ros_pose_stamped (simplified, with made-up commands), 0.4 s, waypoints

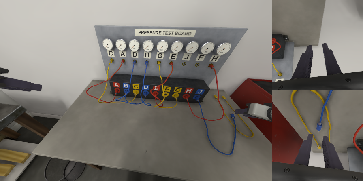R 394 -592 70, 55 -34 -76, 52 85 0, 26. L 442 369 264, 64 -1 -77, 0 100 0, 26. Base. Head -4 42. Camera 153 -6 486, 74 -5 -67, -7 -100 0
right_pose: {position: {x: 0.3938, y: -0.5925, z: 0.0705}, orientation: {x: 0.256, y: 0.904, z: -0.094, w: 0.331}}
right_gripper: {position: 0.0259}
left_pose: {position: {x: 0.4424, y: 0.3693, z: 0.2638}, orientation: {x: 0.001, y: 0.940, z: -0.002, w: 0.341}}
left_gripper: {position: 0.0262}
base: {forward: 0.0000, left: 0.0000, turn_left: 0.000}
head: {pan: -0.069, tilt: 0.733}

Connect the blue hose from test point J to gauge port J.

right_pose: {position: {x: 0.4116, y: -0.5994, z: 0.0160}, orientation: {x: 0.249, y: 0.906, z: -0.093, w: 0.328}}
left_pose: {position: {x: 0.4427, y: 0.3691, z: 0.2636}, orientation: {x: 0.001, y: 0.940, z: -0.002, w: 0.341}}
base: {forward: 0.0001, left: 0.0000, turn_left: 0.000}
head: {pan: -0.071, tilt: 0.733}
